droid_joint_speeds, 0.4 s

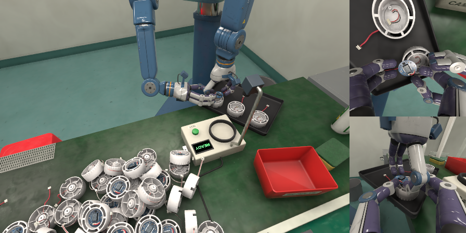R joints 79 -24 47 84 -78 -68, 456 216 44, -37 92 -14, 90 39 18, 36, tips 0 -26 145, 12 26 147, -12 28 147. L joints 125 5 119 -26 -6 161, 431 240 28, -1 0 -100, 76 -65 0, 41, tips 0 30 129, 12 -29 131, -12 -28 130. Torso joints 710. Camera 987 343 527, -58 -32 -75, -45 89 -4

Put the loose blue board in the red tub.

[0.00, 0.00, 0.01, 0.00, 0.00, -0.01, 0.71, 0.000, 0.000, 0.000, 0.000, 0.000, 0.000, 0.000, 0.000, 0.000, 0.00, 0.00, 0.00, 0.00, 0.00, 0.00, 0.77, 0.000, -0.016, -0.002, 0.000, 0.018, 0.000, 0.000, 0.017, 0.000, 0.000]
